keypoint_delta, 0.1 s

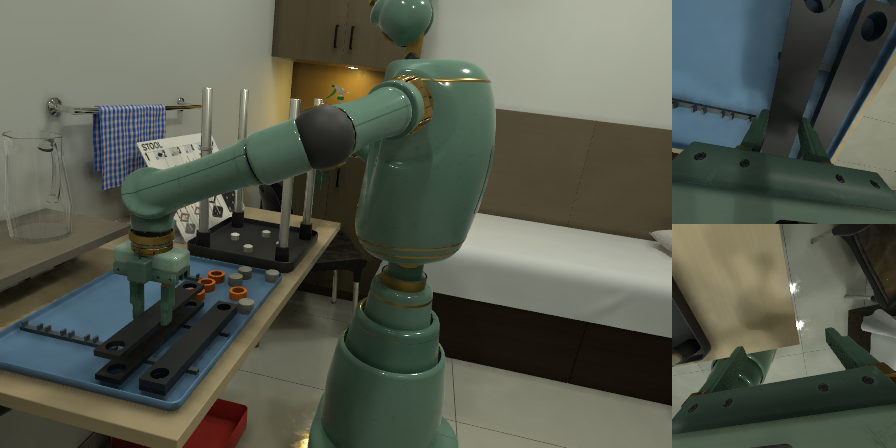R -12 332 1548, 0 100 0, 19 0 98, 110. L -269 405 683, 0 100 -1, 98 0 -19, 41. Base. Camera 1231, 3 29 96, 99 -11 0

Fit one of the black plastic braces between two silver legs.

R500500500 L499463516491500502510500498 B500500500
